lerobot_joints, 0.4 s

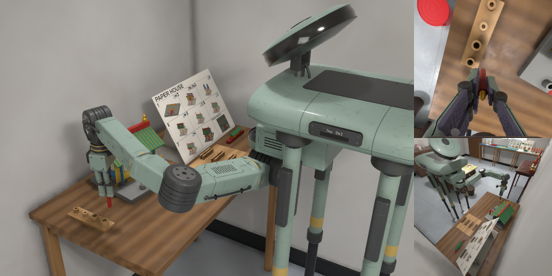R joints -83 102 77 97 77 101 140, 648 280 127, 0 0 -100, 41 -91 0, 11. Torso joints 577. Base. Camera -272 1043 893, 51 -73 -45, -82 -57 -1
{"j1.pos": -83.4, "j2.pos": 101.7, "j3.pos": 77.3, "j4.pos": 97.0, "j5.pos": 76.7, "j6.pos": 101.0, "j7.pos": 139.7, "grip.pos": 9, "t1.pos": 577.4, "forward.pos": 0.0, "left.pos": 0.0, "turn_left.pos": 0.0}

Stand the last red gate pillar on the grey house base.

{"j1.pos": -77.0, "j2.pos": 103.7, "j3.pos": 76.1, "j4.pos": 103.3, "j5.pos": 73.2, "j6.pos": 100.1, "j7.pos": 126.5, "grip.pos": 7, "t1.pos": 577.4, "forward.pos": -0.1, "left.pos": 0.0, "turn_left.pos": 0.0}
